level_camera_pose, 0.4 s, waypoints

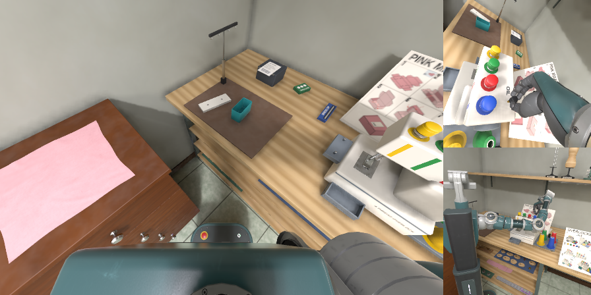R 630 249 143, 0 100 0, -34 0 94, 10, tips 15 35 124, 24 59 126, 6 60 126, -10 42 58, -21 41 53. Base. Head 0 59. Camera 539, 0 86 52, 100 0 0
R657562286500600500466500594010t500500500i500500500m500500500r500500500l500500500 B500500500 E500500

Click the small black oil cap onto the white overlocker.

R657566286500600500466500594000t501506498i499495499m500499499
